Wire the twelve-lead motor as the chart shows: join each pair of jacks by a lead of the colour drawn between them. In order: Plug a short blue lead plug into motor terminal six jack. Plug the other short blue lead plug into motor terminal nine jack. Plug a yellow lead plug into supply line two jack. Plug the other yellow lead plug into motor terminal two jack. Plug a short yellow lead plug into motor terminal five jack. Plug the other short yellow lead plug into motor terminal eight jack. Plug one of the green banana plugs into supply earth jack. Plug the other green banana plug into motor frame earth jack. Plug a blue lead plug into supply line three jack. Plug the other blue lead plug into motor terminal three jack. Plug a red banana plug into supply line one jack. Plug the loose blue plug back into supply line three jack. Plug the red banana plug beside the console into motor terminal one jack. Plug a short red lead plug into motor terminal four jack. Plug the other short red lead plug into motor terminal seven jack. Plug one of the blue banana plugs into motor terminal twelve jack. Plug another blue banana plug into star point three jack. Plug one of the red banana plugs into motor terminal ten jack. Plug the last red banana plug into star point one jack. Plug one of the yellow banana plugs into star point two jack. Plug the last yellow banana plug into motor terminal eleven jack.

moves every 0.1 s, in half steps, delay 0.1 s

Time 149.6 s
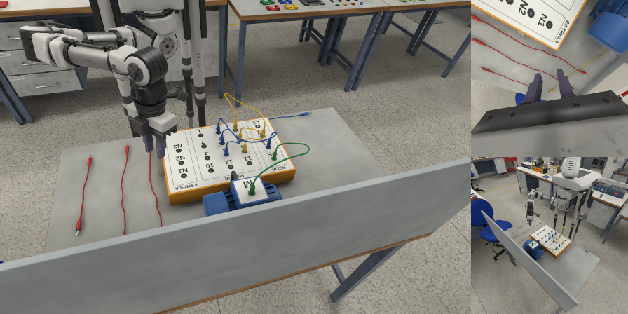C548 R452637371492599489584501446030e381593423

B507463500
B506467500
B506471500
B505475500
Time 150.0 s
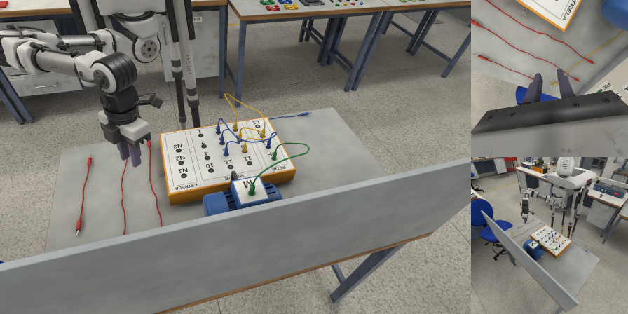C548 R439637365492599489584501446030e367593416

B504479500
B503485500
B502490500
hold
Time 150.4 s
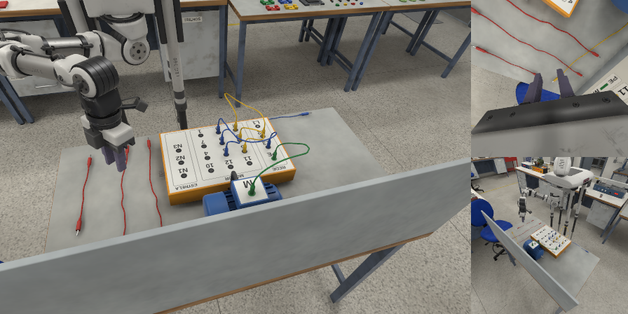C548 R432637361492599489584501446030e359593412

hold
hold
hold
hold
